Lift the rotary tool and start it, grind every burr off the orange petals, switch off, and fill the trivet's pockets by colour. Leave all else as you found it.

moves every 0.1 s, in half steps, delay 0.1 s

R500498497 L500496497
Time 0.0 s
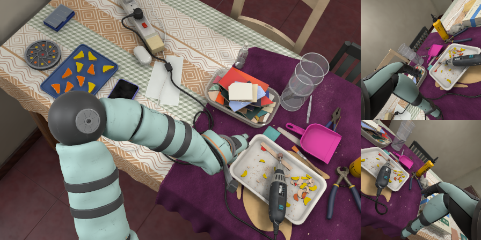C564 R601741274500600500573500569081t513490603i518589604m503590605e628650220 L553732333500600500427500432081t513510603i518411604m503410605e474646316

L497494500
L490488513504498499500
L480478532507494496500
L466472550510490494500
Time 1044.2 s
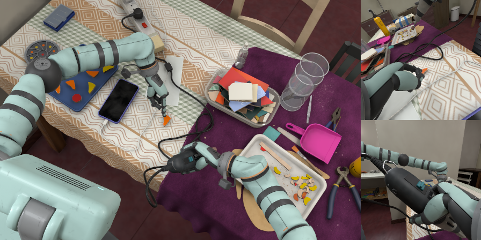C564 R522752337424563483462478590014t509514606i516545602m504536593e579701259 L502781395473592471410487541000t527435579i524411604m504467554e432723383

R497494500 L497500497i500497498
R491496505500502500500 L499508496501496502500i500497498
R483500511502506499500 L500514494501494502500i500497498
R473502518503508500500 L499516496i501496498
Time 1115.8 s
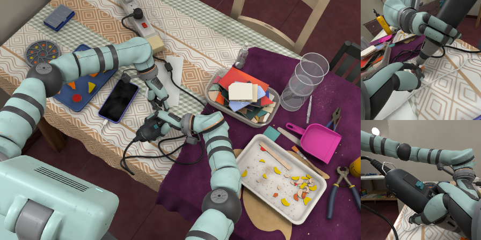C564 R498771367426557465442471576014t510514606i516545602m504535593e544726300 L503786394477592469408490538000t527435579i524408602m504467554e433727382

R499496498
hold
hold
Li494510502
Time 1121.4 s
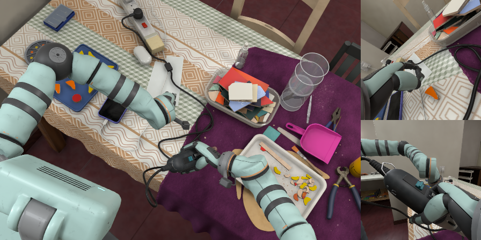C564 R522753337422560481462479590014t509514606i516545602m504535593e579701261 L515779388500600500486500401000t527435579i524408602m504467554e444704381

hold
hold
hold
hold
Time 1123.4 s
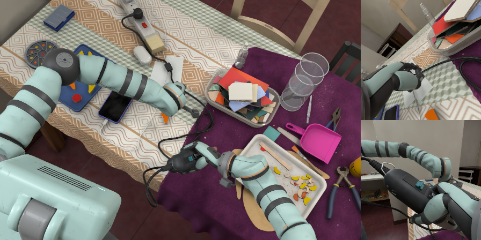C564 R522753337422560481462479590014t509514606i516545602m504535593e579701261 L521780397501600497478498403000t527435579i524408602m504467554e445707380

L473498499486552496500
L473500499486552496500
L473500496485552497500
L473500496485554497500
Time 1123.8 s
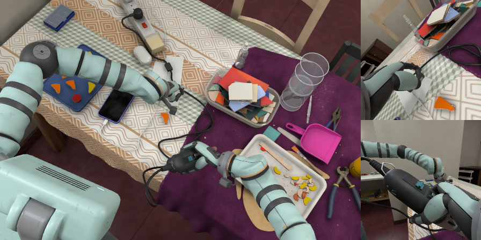C564 R522753337422560481462479590014t509514606i516545602m504535593e579702261 L516780397500599487443490418000t527435579i524408602m504467554e431708384

L475500498486554496500
L475500498486552496500
L475500498486552496500
L475500498486554496500
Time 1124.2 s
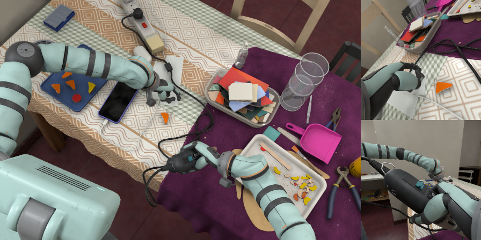C564 R522753337422560481462479590014t509514606i516545602m504535593e579702261 L511781397495597477416484449000t527435579i524408602m504467554e423711386

L475500495486554496500
L476500494486554496500
L475500495487554498500
L478498495486552496500
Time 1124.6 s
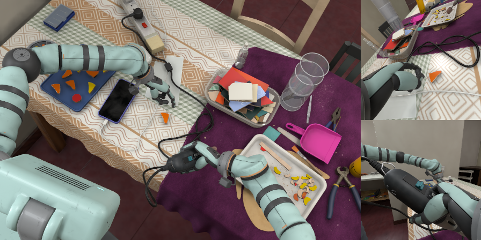C564 R522753337422560481462479590014t509514606i516545602m504535593e578702261 L505781396487595471402483488000t527435579i524408602m504467554e420717385

L479498494486548496500
L482498494490538498500
L488498495494526500500
L493496495497514500500
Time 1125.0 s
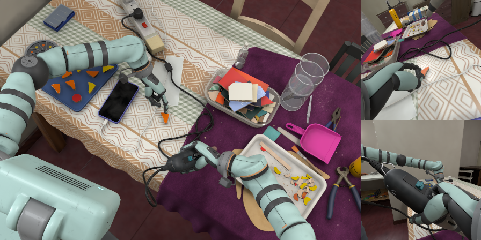C564 R522753337422560481462479590014t509514606i516545602m504535593e578701261 L500782396478592468404487526000t527435579i524408602m504467554e425723384

L497496497
hold
hold
hold
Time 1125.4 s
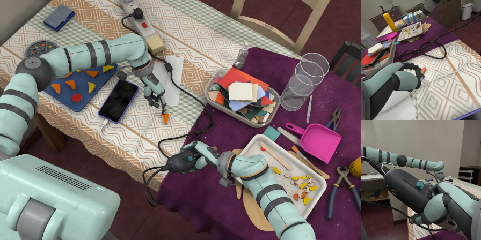C564 R522753337422560481462479590014t509514606i516545602m504535593e578701261 L500782396477592468405487530000t527435579i524408602m504467554e426724384

hold
hold
hold
hold
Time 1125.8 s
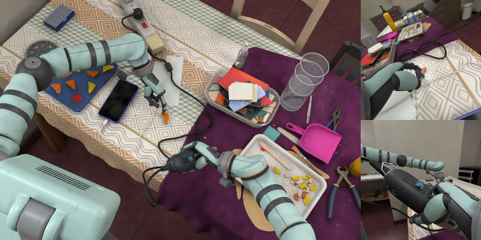C564 R522753337422560481462479590014t509514606i516545602m504535593e578701261 L500782396477592468405487530000t527435579i524408602m504467554e426724384

hold
hold
R494496502 L500506497
R489498509 L502514496501500502500
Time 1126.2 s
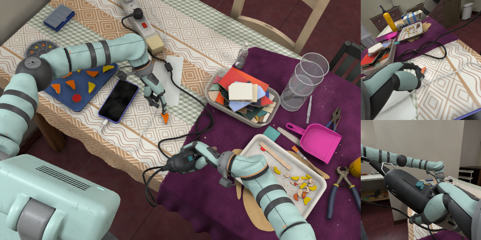C564 R522753337422560481462479590014t509514606i516545602m504535593e578702261 L500782396477592468405487529000t527435579i524408602m504467554e426724384

R483502520501496502500 L500516497
R476504528503494503500 L500516497
R470506533503494503500 L500514497
R468506533503494503500 L499512498
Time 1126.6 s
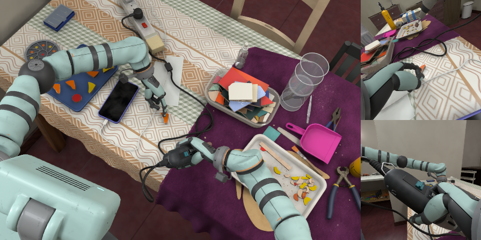C564 R518754343422559479460478589014t509514606i516545602m504535593e575705269 L501786396477592468405486529000t527435579i526407601m504467554e428726383

R469506534504494505500 L497514497
R470506536504496505500 L497516497
R472508535503496503500
R472506535503494503500 Li496503502
